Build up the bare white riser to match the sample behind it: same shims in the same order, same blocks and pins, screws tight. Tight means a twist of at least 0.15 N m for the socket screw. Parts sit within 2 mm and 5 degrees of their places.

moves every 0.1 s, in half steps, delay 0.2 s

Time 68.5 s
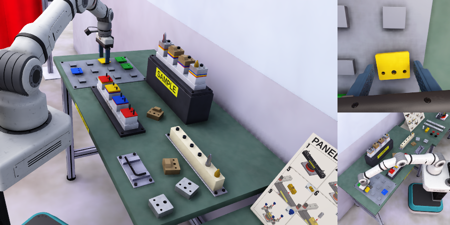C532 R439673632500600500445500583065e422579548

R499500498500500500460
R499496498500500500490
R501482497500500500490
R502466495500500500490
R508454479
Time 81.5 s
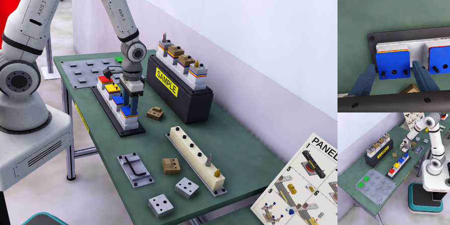C532 R485658495500600500454500589062e441520474

R527474525500528500500
R538496537500540500500
R546510545501546502500
R547512546500546500500
R537508536500538500500
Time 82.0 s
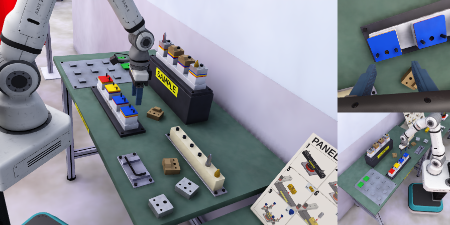C532 R491651501500600500478500597059e438519473

R525508526500528500500
R525518526502526499500
R530530530502532499500
R540540536500538500500
R541548540499542498500
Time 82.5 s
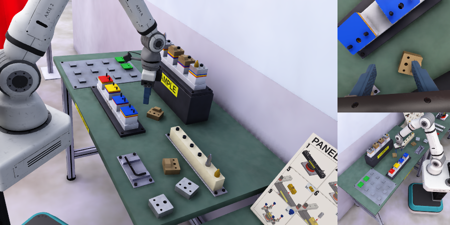C532 R501655510500600500510500599059e447525480

R533546533499536498500
R521538521502524499500
R511524510502510499500
R504514503500504500500
R501506502
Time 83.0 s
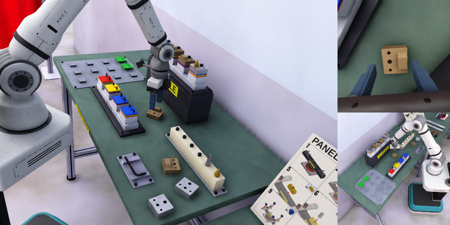C532 R509666518500600500540500592059e459534489

hold
hold
R502514499
R504528498
R504536498
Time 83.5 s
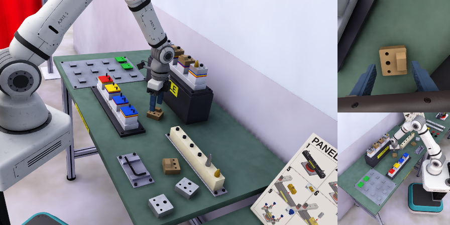C532 R510668518500600500541500591059e460536490

R500536500
R497528499
R500516500
hold
hold
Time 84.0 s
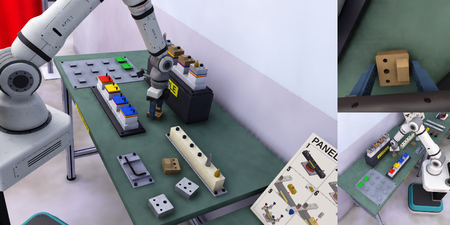C532 R510677518500600500541500591059e465541492

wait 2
R500500500500500500460
R500500500500500500460
R500500500500500500460
R499498498500500500460
R499496498500500500490
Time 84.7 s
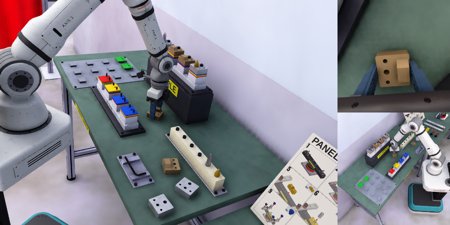C532 R510677518500600500541500591050e465541492

R500480500502500499490
R500462500502500499490
R496446500500492500500
R491440500500482500500
R481452498500466500500
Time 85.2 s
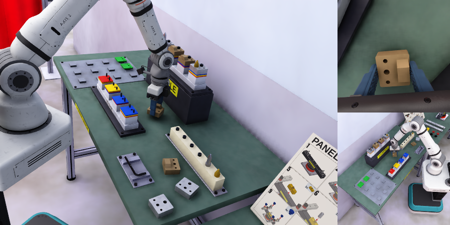C532 R510671518500600500540500592050e463539491

R473466495498450501500
R470472497498438501500
R468472498500434500500
R465472497500434500500
R464474495500434500500
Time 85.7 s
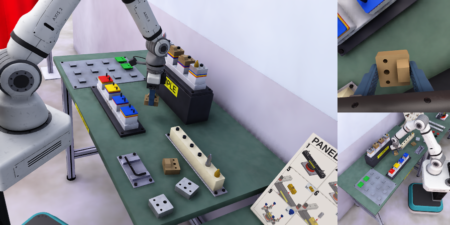C532 R504660518500600500497500600050e454531487

R467474496501434502500
R467474496499434503500
R467476496498434501500
R467480496500432500500
R465486497500432500500
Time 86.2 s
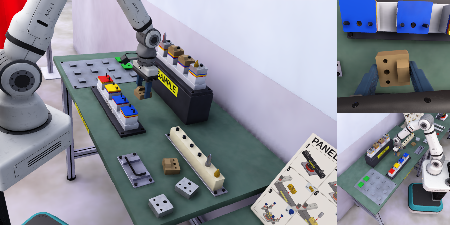C532 R494653517500600500439500579050e445525483

R467490496500434500500
R467494496501434502500
R467494496501434502500
R465496497500434500500
R465496497500434500500
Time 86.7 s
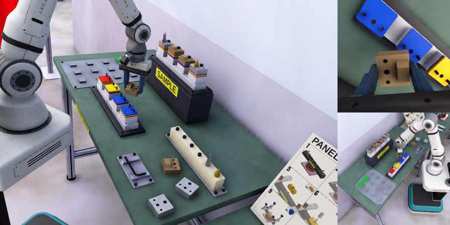C532 R485650516500600500404500527050e438521480

R467498496500434500500
R469500495500438500500
R474504497500450500500
R481512498501464502500
R491514500501478502500
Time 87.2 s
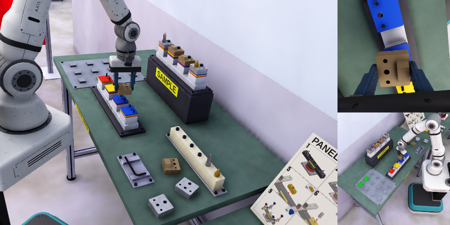C532 R476650515500600500406500467050e432518478

R496510500
R497504499
R499502498499500498500
hold
R500498500500500500500
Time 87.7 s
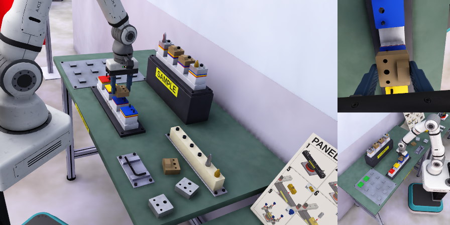C532 R474653515500600500411500455050e432519479

R500498500
hold
hold
R500508500
R500516500
R501522502
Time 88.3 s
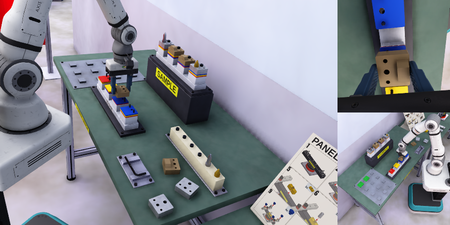C532 R474653515500600500411500454050e432519479

R500524500
R502518499
R502512499500502500510
R501506502500502500508
hold
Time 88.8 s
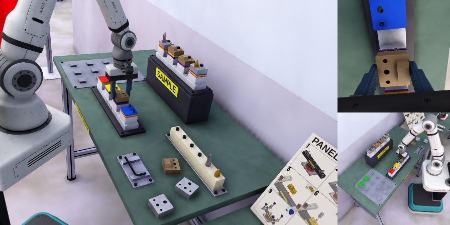C532 R474658515500600500411500454050e436521482

hold
hold
hold
R499482498
R499462498
